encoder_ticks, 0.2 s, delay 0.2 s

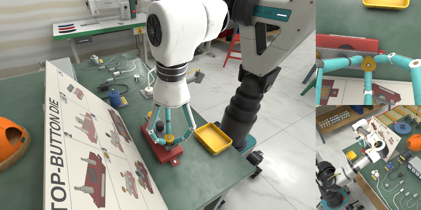R joints 115 13 -103 104 105 -78 25, 546 83 81, 0 0 -100, 47 88 0, 24, tips 0 -18 198, 16 9 199, -16 9 199. Torso joints 247. Base. Camera 712 309 444, -38 -65 -65, -85 52 -2
3360,2198,875,3228,3240,1165,2334,24,0,-18,198,16,9,199,-16,9,199,247,0,0,2048

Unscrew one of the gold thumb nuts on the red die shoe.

3317,2209,924,3235,3200,1121,1612,9,0,-2,193,-6,-4,190,6,-3,190,246,0,0,2048
